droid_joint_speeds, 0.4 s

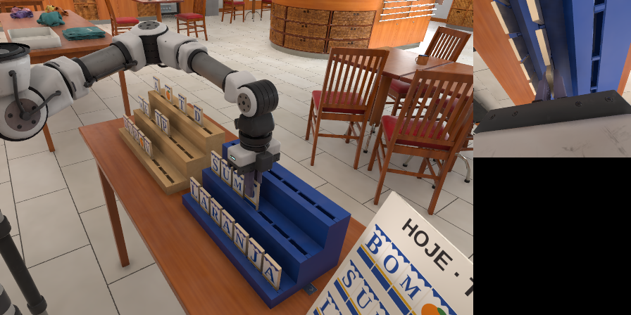R joints -24 101 95 109 82 82 5, 648 -243 136, 1 0 -100, 100 1 1, 7. Torso joints 661. Base. Camera 269 -709 592, 49 69 -52, 82 -57 2

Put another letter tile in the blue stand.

[0.01, -0.03, 0.05, 0.00, 0.05, -0.04, -0.01, 1.00, 0.000, 0.000, 0.000, 0.000]
